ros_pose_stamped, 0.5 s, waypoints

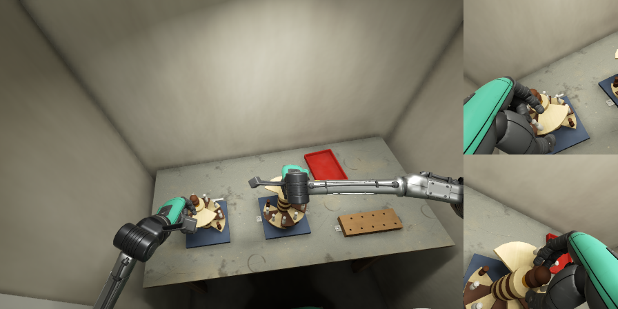R 507 -2 1072, 0 -1 -100, 96 -29 0, 37, tips 15 20 124, 23 71 125, 6 72 125, -10 41 61, -22 39 55. L 422 291 1136, 0 -26 -97, -100 0 0, 20, tips 15 -22 124, 15 -71 125, 6 -43 74, -10 -41 66, -21 -39 59. Base. Camera 158 139 1741, 62 2 -79, -11 -99 -12
right_pose: {position: {x: 0.5074, y: -0.0017, z: 1.0717}, orientation: {x: 0.803, y: 0.595, z: -0.005, w: 0.002}}
right_gripper: {position: 0.0366}
right_thumb: {thumb_x: 0.0148, thumb_y: 0.0201, thumb_z: 0.1244}
right_index: {index_x: 0.0235, index_y: 0.0713, index_z: 0.1250}
right_middle: {middle_x: 0.0061, middle_y: 0.0721, middle_z: 0.1254}
right_ring: {ring_x: -0.0099, ring_y: 0.0410, ring_z: 0.0609}
right_little: {little_x: -0.0219, little_y: 0.0395, little_z: 0.0554}
left_pose: {position: {x: 0.4219, y: 0.2908, z: 1.1357}, orientation: {x: 0.701, y: -0.701, z: 0.093, w: 0.091}}
left_gripper: {position: 0.0200}
left_thumb: {thumb_x: 0.0153, thumb_y: -0.0222, thumb_z: 0.1240}
left_index: {index_x: 0.0155, index_y: -0.0713, index_z: 0.1251}
left_middle: {middle_x: 0.0061, middle_y: -0.0432, middle_z: 0.0741}
left_ring: {ring_x: -0.0100, ring_y: -0.0406, ring_z: 0.0659}
left_little: {little_x: -0.0211, little_y: -0.0393, little_z: 0.0592}
base: {forward: 0.0000, left: 0.0000, turn_left: 0.000}

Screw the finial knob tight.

right_pose: {position: {x: 0.5076, y: -0.0018, z: 1.0720}, orientation: {x: 0.423, y: 0.906, z: -0.005, w: 0.000}}
right_gripper: {position: 0.0360}
right_thumb: {thumb_x: 0.0152, thumb_y: 0.0212, thumb_z: 0.1246}
right_index: {index_x: 0.0235, index_y: 0.0720, index_z: 0.1250}
right_middle: {middle_x: 0.0064, middle_y: 0.0722, middle_z: 0.1256}
right_ring: {ring_x: -0.0099, ring_y: 0.0405, ring_z: 0.0651}
right_little: {little_x: -0.0209, little_y: 0.0395, little_z: 0.0594}
left_pose: {position: {x: 0.4220, y: 0.2912, z: 1.1357}, orientation: {x: 0.701, y: -0.701, z: 0.093, w: 0.091}}
left_gripper: {position: 0.0197}
left_thumb: {thumb_x: 0.0151, thumb_y: -0.0221, thumb_z: 0.1240}
left_index: {index_x: 0.0154, index_y: -0.0702, index_z: 0.1251}
left_middle: {middle_x: 0.0060, middle_y: -0.0432, middle_z: 0.0743}
left_ring: {ring_x: -0.0102, ring_y: -0.0407, ring_z: 0.0650}
left_little: {little_x: -0.0212, little_y: -0.0393, little_z: 0.0590}
